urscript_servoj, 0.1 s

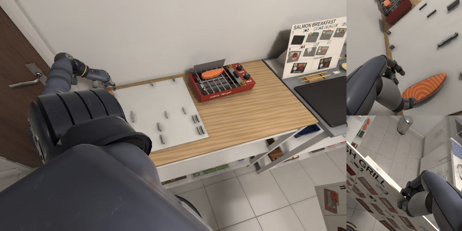R joints -5 124 7 125 93 -68 85, 417 -375 384, -16 14 -98, 73 -65 -21, 0, tips 15 38 125, 21 53 125, 4 50 126, -12 47 121, -27 50 109. L joints -26 48 59 57 83 -85 -87, 210 712 89, 0 1 -100, -93 37 0, 36, tips 15 -11 124, 15 -82 125, 7 -43 74, -10 -40 66, -21 -39 60. Torso joints 848. Base. Head 49 56. Camera 97 53 697, 37 42 -83, 75 -66 0
servoj([-0.0787, 2.1654, 0.1193, 2.1873, 1.6247, -1.1881, 1.4835]) # right
rq_move(255) # right
set_thumb([0.015, 0.038, 0.125]) # right
set_index([0.021, 0.053, 0.125]) # right
set_middle([0.004, 0.050, 0.126]) # right
set_ring([-0.012, 0.047, 0.121]) # right
set_little([-0.027, 0.050, 0.109]) # right
servoj([-0.4558, 0.8431, 1.0337, 0.9930, 1.4471, -1.4818, -1.5119]) # left
rq_move(159) # left
set_thumb([0.015, -0.011, 0.124]) # left
set_index([0.015, -0.082, 0.125]) # left
set_middle([0.007, -0.043, 0.074]) # left
set_ring([-0.010, -0.040, 0.066]) # left
set_little([-0.021, -0.039, 0.060]) # left
set_torso([0.848])
set_base([0.000, 0.000, 0.0000])
set_head([0.8516, 0.9780])

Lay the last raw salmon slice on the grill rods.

servoj([-0.0803, 2.1684, 0.1234, 2.1869, 1.6283, -1.1895, 1.4840]) # right
set_thumb([0.014, 0.055, 0.119]) # right
set_index([0.020, 0.044, 0.122]) # right
set_middle([0.004, 0.045, 0.124]) # right
set_ring([-0.012, 0.044, 0.120]) # right
set_little([-0.027, 0.049, 0.109]) # right
servoj([-0.4194, 0.8469, 0.9892, 0.9044, 1.4486, -1.4802, -1.6226]) # left
rq_move(157) # left
set_ring([-0.010, -0.040, 0.065]) # left
set_base([0.000, 0.000, 0.0004])
set_head([0.8536, 0.9780])
